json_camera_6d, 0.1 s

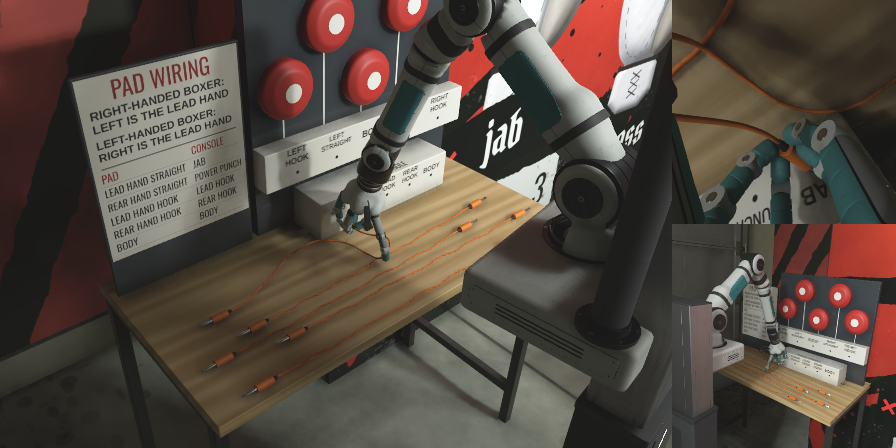R 42 4 1580, -22 63 75, -58 -70 42, 88, tips 0 -119 127, 12 -4 147, 13 13 146, -13 13 147, -12 -4 147. Base. Camera 942, 1 -83 -56
{"arm": {"position": [0.042, 0.004, 1.580], "rotation": [-0.782, 0.345, -0.519, -0.584, -0.696, 0.417], "gripper": 0.088, "thumb": [0.000, -0.119, 0.127], "index": [0.012, -0.004, 0.147], "middle": [0.013, 0.013, 0.146], "ring": [-0.013, 0.013, 0.147], "little": [-0.012, -0.004, 0.147]}, "base": [0.000, 0.000, 0.000]}

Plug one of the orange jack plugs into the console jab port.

{"arm": {"position": [0.042, 0.005, 1.580], "rotation": [-0.782, 0.347, -0.518, -0.585, -0.696, 0.417], "gripper": 0.096, "thumb": [0.000, -0.119, 0.127], "index": [0.011, -0.001, 0.146], "middle": [0.007, 0.025, 0.148], "ring": [-0.006, 0.024, 0.148], "little": [-0.011, -0.001, 0.146]}, "base": [0.000, 0.000, 0.000]}
